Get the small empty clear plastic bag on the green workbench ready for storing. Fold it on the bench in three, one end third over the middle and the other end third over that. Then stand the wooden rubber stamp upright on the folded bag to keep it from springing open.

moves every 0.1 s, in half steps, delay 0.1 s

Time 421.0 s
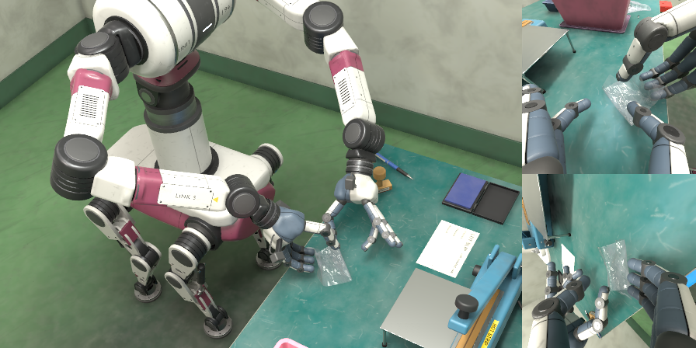C544 R500801500564577496424564505055t500463645i523535647m500535647r477535646e391724498 L517803507478559422406509534053t500536645i523402633m500465647r477398630e513744626

L500502500
hold
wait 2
L500502500
L500504500
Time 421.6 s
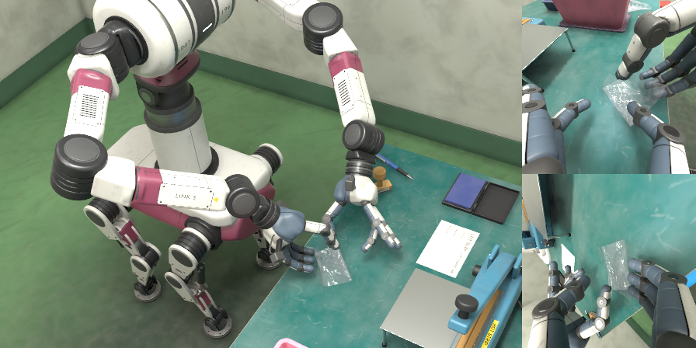C544 R500801500564577496424564505055t500463645i523535647m500535647r477535646e391724498 L516804507478559422406509534053t500536645i523402633m500465647r477398630e513744626

L498506500
L498506500
L500508500
L500508500
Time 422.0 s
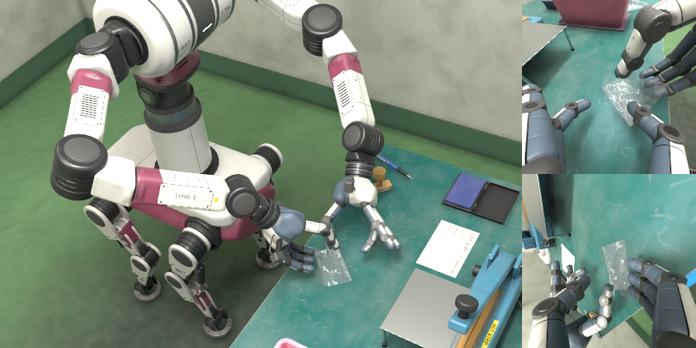C544 R500801500564577496424564505055t500463645i523535647m500535647r477535646e391724498 L516805507478559422406509534053t500536645i523402633m500465647r477398630e512745626

L500508500
L500508502
L500508502
L500508502
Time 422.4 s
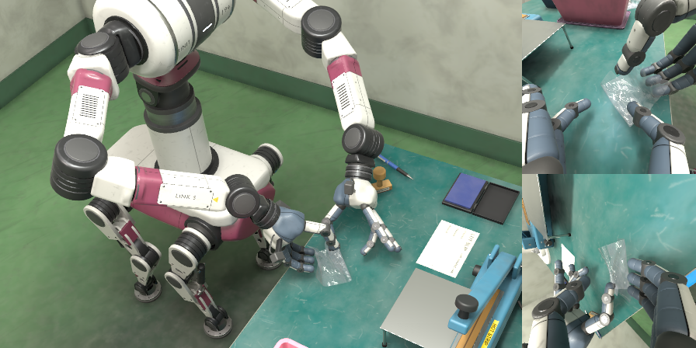C544 R500801500564577496424564505055t500463645i523535647m500535647r477535646e391724498 L516807507478559422406509534053t500536645i523402633m500465647r477398630e512746626

L500508500
L500508500
L500506500
L500504500
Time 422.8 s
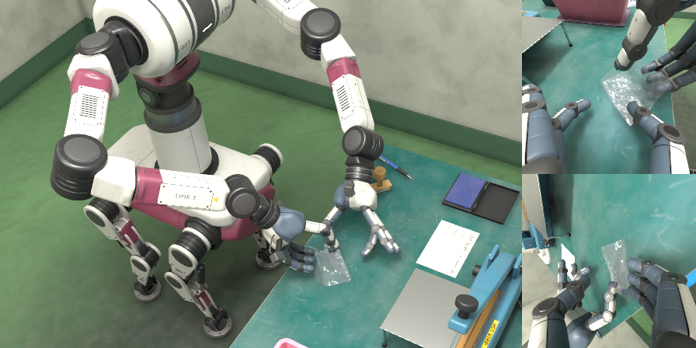C544 R500801500564577496424564505055t500463645i523535647m500535647r477535646e391724498 L516809508478559422406509534053t500536645i523402633m500465647r477398630e511747626

hold
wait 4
R502500500
R504498500
R506498501
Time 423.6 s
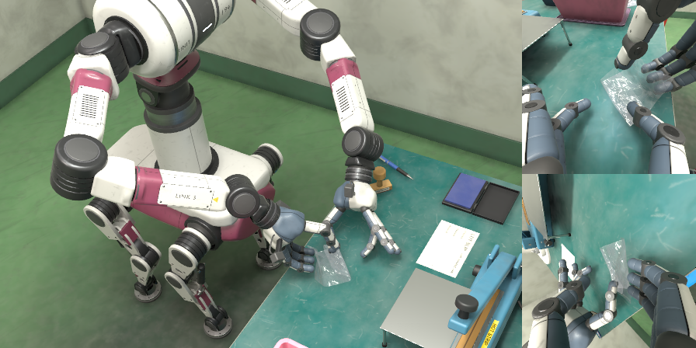C544 R501801500564577496424564505055t500463645i523535647m500535647r477535646e391724498 L516809508478559422406509534053t500536645i523402633m500465647r477398630e511748626

R508498501e504506500
R508498503
R508498503
R508498501
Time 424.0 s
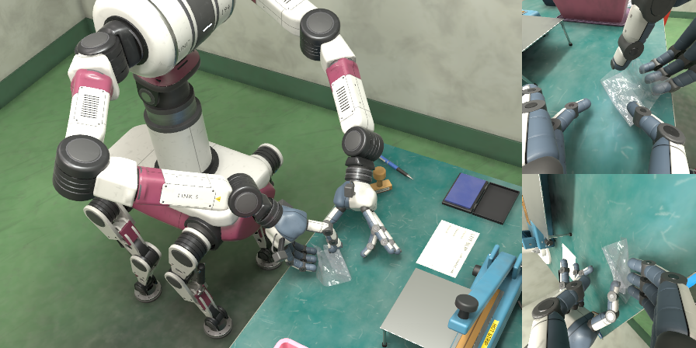C544 R502801500564577496423564506055t500463645i523535647m500535647r477535646e392724498 L516809508478559422406509534053t500536645i523402633m500465647r477398630e511748626

R506498501
hold
hold
hold
R502500500
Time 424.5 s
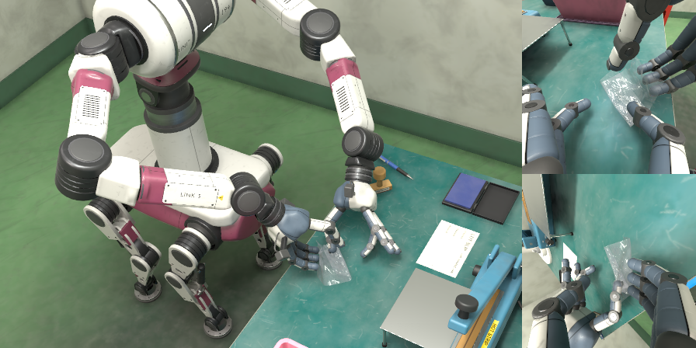C544 R503801501564577496423564505055t500463645i523535647m500535647r477535646e393724498 L516809508478559422406509534053t500536645i523402633m500465647r477398630e511748626

R502498500500498500500
R504496502500496500500
R504496502500494500500
R504496502500494500500
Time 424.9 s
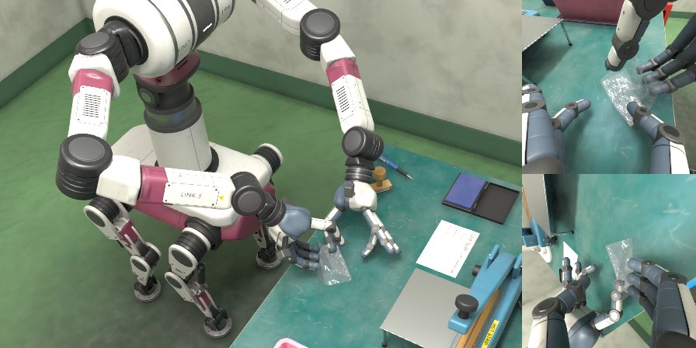C544 R504800501564577497423564504055t500463645i523535647m500535647r477535646e393724498 L516809508478559422406509534053t500536645i523402633m500465647r477398630e511748626

R504496502500494500500
R504496502500494500500
R506496503500494500500
R506496503500494500500
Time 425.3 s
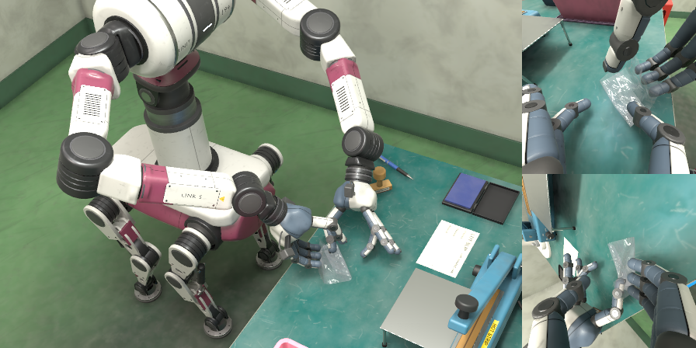C544 R504799502564577500423564500055t500463645i523535647m500535647r477535646e394723498 L516809508478559422406509534053t500536645i523402633m500465647r477398630e511748626

R504494502500494500500
R504496500
R502498500500498500500
hold
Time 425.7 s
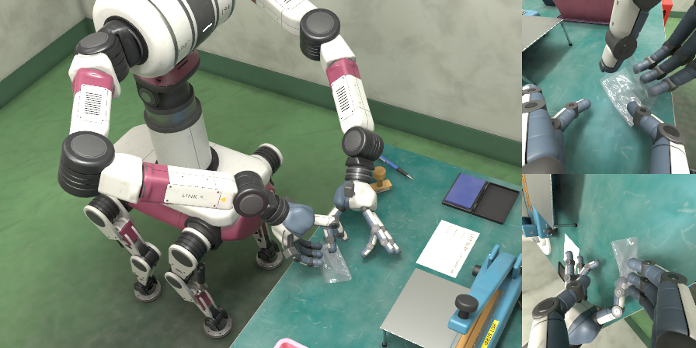C544 R505798502564577502423564498055t500463645i523535647m500535647r477535646e395722498 L516809508478559422406509534053t500536645i523402633m500465647r477398630e511748626

R500500500
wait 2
R502500500
hold
R504502502
R506504503
R506504503
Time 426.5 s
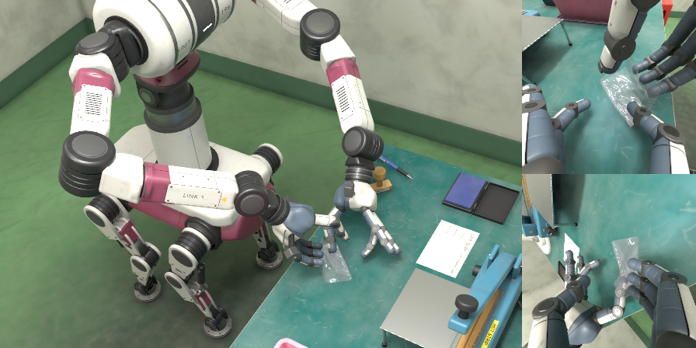C544 R506798502564577502423564498055t500463645i523535647m500535647r477535646e395722498 L516809508478559422406509534053t500536645i523402633m500465647r477398630e511748626

R508506501
R508506501r500502501
R508506501
R508506501
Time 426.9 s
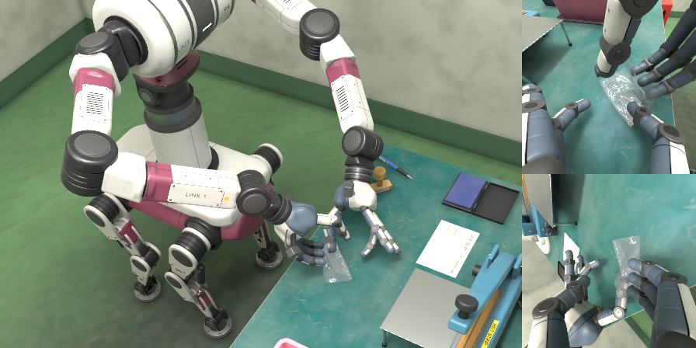C544 R507799503564577502423564498056t500463645i523535647m500536647r477534646e397722498 L516809508478559422406509534053t500536645i523402633m500465647r477398630e511748625

R508506501r500502501
R508506501
hold
Rm500497499
